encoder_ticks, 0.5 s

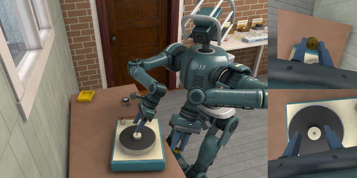R joints 93 -3 -87 78 -117 99 101, 516 65 180, 46 -17 -87, -37 -93 -1, 54. L joints 133 63 -124 115 -94 74 123, 484 313 232, 44 9 -89, 86 -31 39, 27. Torso joints 351. Base. Camera 885 733 818, -42 -76 -50, -86 51 -6
3106,2012,1059,2941,720,3175,3193,54,3566,2763,635,3358,976,2886,3446,27,351,0,0,2048

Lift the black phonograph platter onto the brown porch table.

3094,2016,1050,2945,711,3163,3196,54,3565,2764,635,3358,976,2885,3445,0,351,0,0,2048
